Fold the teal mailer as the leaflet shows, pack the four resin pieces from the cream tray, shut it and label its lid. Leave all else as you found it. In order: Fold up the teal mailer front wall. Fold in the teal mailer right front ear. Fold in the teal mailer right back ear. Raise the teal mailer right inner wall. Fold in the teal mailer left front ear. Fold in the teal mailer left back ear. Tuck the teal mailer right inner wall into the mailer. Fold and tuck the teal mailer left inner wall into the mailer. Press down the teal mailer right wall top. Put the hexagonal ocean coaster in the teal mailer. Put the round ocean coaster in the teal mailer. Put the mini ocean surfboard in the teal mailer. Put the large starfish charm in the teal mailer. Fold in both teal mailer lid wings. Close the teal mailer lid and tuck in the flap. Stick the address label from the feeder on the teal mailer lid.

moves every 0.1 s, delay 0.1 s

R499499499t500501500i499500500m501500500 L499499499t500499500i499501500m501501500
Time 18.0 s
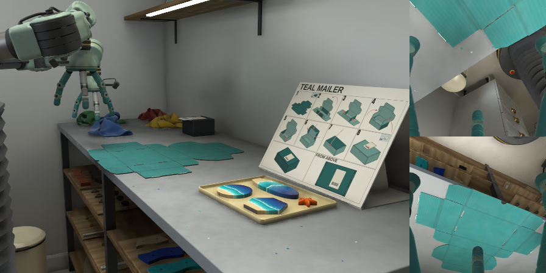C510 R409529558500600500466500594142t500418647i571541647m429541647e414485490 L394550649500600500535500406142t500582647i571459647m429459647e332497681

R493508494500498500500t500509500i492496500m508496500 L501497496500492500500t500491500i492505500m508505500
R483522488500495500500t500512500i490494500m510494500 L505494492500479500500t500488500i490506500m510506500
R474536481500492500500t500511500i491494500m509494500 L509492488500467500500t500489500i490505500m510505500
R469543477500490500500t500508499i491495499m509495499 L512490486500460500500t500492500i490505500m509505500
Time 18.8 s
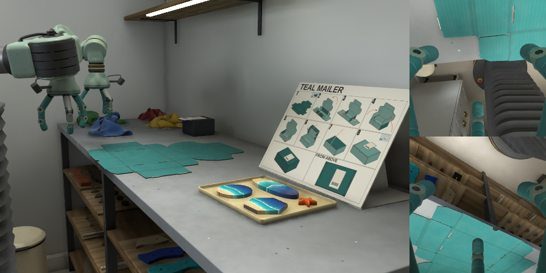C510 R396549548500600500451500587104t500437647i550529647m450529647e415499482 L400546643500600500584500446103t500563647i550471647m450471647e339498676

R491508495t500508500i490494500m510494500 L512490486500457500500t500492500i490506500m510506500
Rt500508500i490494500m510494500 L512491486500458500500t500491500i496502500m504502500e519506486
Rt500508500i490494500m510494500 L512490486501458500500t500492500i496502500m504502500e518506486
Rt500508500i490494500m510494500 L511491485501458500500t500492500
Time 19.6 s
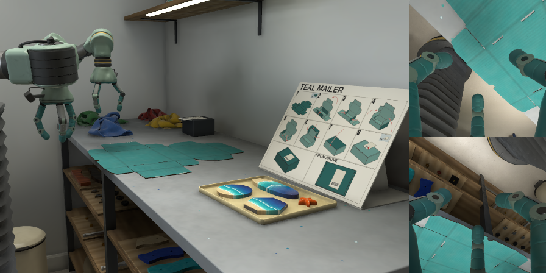C510 R394551547500600500450500586051t500459647i526515647m474515647e415501481 L408541634500600500593500537066t500546647i533481646m467481646e349499668

Rt500512500i495497500m505497500 L512490486500457500500t500499500i507496501m493496501e515492485
Rt500513500i495497500m505497500 L512490486500457500500e513491486
Rt500513500 L512490486500458499500e516492484
Rt500504498i492495497m508495497 L512490486501458499500t500502500e515495484
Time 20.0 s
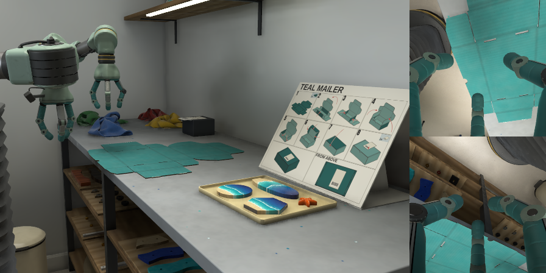C510 R394551547500600500450500586032t500473647i520512647m480512647e415501481 L412538630500600500570501572072t500545646i538478647m463478647e352497665

Rt500513494i480488489m520488489 L511491486500457500500e514494484
Rt500505498i494497497m506497497 L511490486500457500500
Rt500514496i488493493m512493493 L509492489500465500500
Rt500496504i511506506m489506506
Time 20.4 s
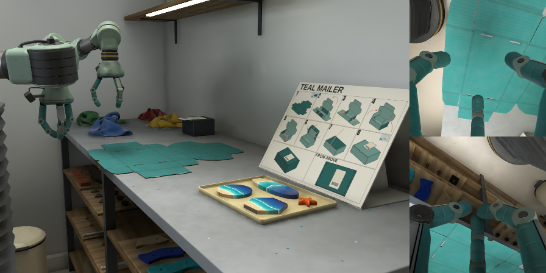C510 R394551547500600500450500586005t500485643i507504642m493504642e415501481 L416535626500600500525500597076t500546646i540477647m461477647e357494660

Ri510506505m490506505
L499498499500497500500
hold
hold
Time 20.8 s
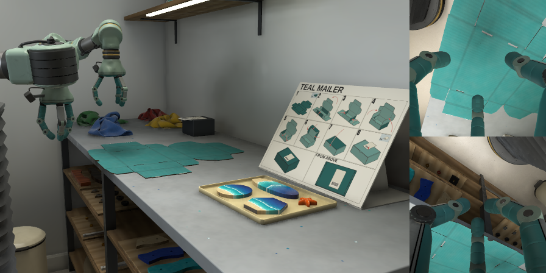C510 R394551547500600500450500586022t500480647i516509646m484509646e415501481 L417535625500600500517500599076t500546646i540477647m461477647e358494659

L499499500
hold
hold
R498498500
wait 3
B501500501
B508498505
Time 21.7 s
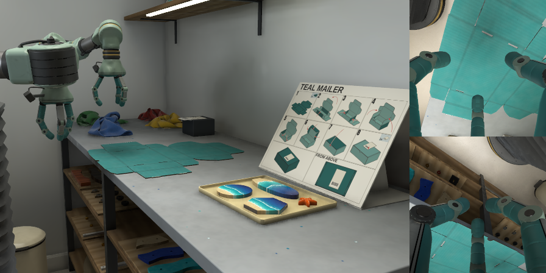C510 R393551547500600500450500586024t500480647i517510646m483510646e415501482 L417535625500600500517500599076t500546646i540477647m461477647e358494659

B519494513
R502500500 B531491522
B539489527
B542488529
